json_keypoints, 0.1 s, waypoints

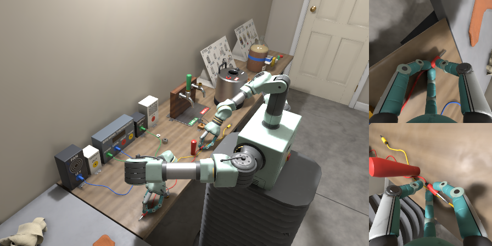R 389 -178 19, 17 62 -77, -20 -74 -64, 19, tips 0 -26 147, 14 6 149, -11 3 149. L 384 337 13, 0 64 -77, 0 77 64, 10, tips 0 20 146, 9 -2 144, -9 -2 144. Base. Camera -147 964 1105, 40 -70 -59, -85 -53 5
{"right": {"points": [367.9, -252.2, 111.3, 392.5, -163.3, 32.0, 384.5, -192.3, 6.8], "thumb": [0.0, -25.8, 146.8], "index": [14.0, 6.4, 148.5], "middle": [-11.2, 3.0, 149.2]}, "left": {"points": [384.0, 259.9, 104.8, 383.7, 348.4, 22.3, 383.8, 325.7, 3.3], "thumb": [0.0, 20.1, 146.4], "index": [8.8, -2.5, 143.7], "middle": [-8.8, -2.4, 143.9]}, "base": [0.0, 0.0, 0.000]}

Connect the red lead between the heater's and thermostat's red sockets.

{"right": {"points": [367.8, -252.6, 111.5, 390.9, -169.1, 27.6, 385.9, -187.4, 11.7], "index": [7.3, 5.5, 146.2], "middle": [-3.9, 2.3, 146.3]}, "left": {"points": [384.0, 259.8, 106.8, 383.4, 344.5, 21.2, 383.4, 329.2, 8.4], "thumb": [0.0, 19.8, 146.3], "index": [-1.6, -1.0, 138.7], "middle": [1.8, -1.0, 138.8]}, "base": [0.0, 0.2, 0.000]}
